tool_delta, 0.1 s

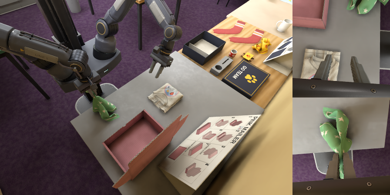R -261 659 455, 0 100 0, -73 0 -68, 7. L 54 629 572, -35 88 -33, -68 0 73, 38. Base. Camera 832, 1 83 55, 100 -2 0

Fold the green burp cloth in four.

R484505522500500500497 L515503518500503500500
